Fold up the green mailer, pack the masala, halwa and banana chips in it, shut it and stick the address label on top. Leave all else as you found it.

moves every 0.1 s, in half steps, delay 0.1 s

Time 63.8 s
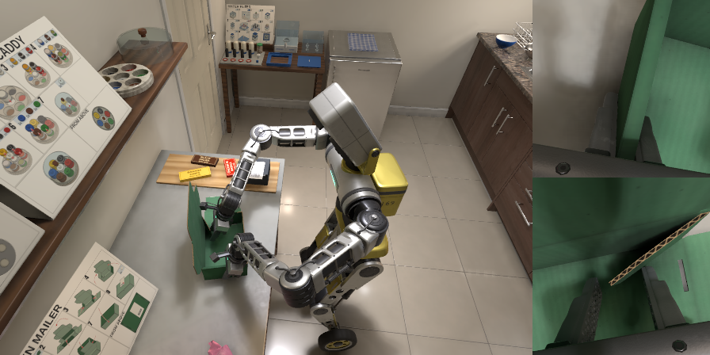C545 R442785449457590493484500599040e493711515 L460789407462592494484500599009e520711356

hold
R502498502
R519482510
R534466519
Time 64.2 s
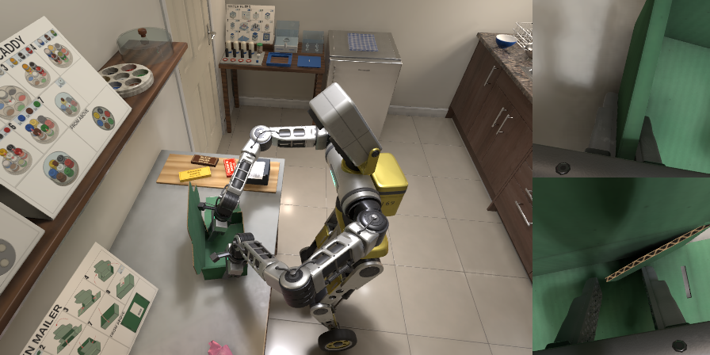C545 R443784450457590493484500599040e493710516 L460789407462592494484500599009e520711356

R538456524e502462536
R536452524e505458535
R534450521e507460533
R530454519 L498504502500500502500
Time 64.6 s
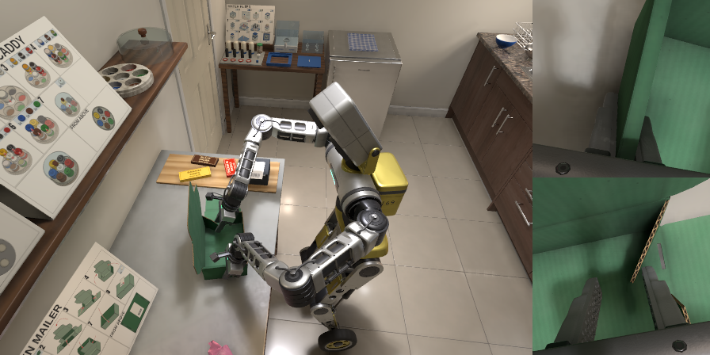C545 R451773455456590493484500599040e494701524 L460789407462592494485500599009e520710356

R517472512
hold
hold
hold
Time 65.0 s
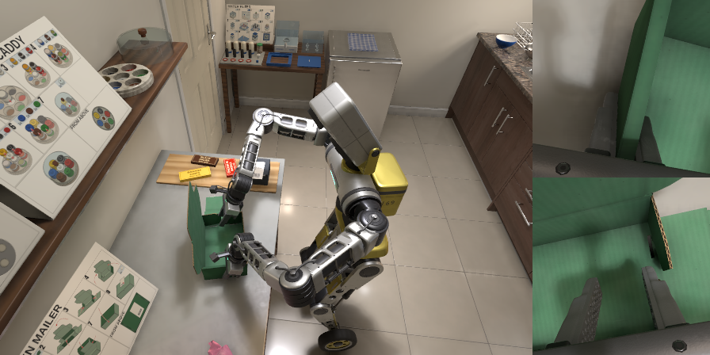C545 R453770456457590493484500599040e495699527 L460789407463593494485500599009e520710356

hold
R500502500
R502502500
hold
